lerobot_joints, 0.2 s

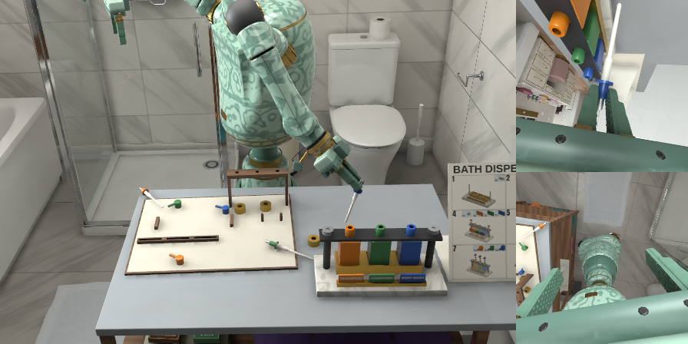R joints 133 27 -103 89 -96 119 -159, 444 -119 438, 0 0 -100, 0 -100 0, 110. L joints -33 147 -72 119 -94 17 -29, 18 684 231, -53 47 -70, -67 -74 1, 12. Torso joints 383. Base. Camera 669 1741 1032, -29 -80 -53, -93 36 -3
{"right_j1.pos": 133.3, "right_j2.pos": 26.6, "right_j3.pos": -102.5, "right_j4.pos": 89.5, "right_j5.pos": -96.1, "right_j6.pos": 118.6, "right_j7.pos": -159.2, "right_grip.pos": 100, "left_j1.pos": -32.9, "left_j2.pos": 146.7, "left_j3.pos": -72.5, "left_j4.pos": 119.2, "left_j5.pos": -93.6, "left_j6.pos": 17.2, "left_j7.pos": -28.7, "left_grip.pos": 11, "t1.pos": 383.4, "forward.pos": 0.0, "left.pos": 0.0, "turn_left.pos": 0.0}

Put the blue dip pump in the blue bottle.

{"right_j1.pos": 133.4, "right_j2.pos": 26.5, "right_j3.pos": -102.5, "right_j4.pos": 89.4, "right_j5.pos": -96.0, "right_j6.pos": 118.7, "right_j7.pos": -159.3, "right_grip.pos": 100, "left_j1.pos": -29.5, "left_j2.pos": 144.9, "left_j3.pos": -74.9, "left_j4.pos": 121.2, "left_j5.pos": -123.0, "left_j6.pos": 26.6, "left_j7.pos": -11.0, "left_grip.pos": 7, "t1.pos": 383.1, "forward.pos": 0.1, "left.pos": 0.0, "turn_left.pos": 0.0}
